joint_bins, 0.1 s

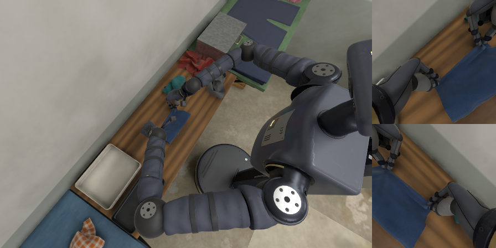R joints 66 28 -91 91 44 -55 65, 558 -31 20, -13 11 -99, 96 24 -10, 0, tips 16 42 125, 25 50 126, 6 50 127, -10 43 56, -22 42 51. L joints 82 41 -113 97 50 -39 69, 556 147 21, -13 -10 -99, -97 21 10, 0, tips 15 -41 125, 26 -49 125, 6 -49 126, -10 -43 56, -22 -42 51. Torso joints 715. Base. Camera 311 347 876, 14 -35 -92, -85 -52 7

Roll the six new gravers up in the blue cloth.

128 128 128 128 128 128 128 1 128 118 130 129 136 129 128 136 129 128 127 130 128 127 130 128 128 128 128 128 128 128 0 128 139 131 129 121 130 128 120 130 128 129 131 128 129 130 128 128 128 128
